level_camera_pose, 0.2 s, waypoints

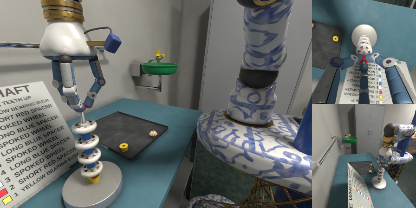R -156 102 286, 1 100 1, -73 1 -68, 11, tips 0 -13 146, 10 6 146, -13 8 146. Base. Camera 338, 0 34 94, 100 -1 0
R461526322501600501427501432011t500500500i500500500m500500500 B500500500

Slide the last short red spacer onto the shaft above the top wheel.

R461527322501600500427501432000t498513493i481492488m521488486 B501500500
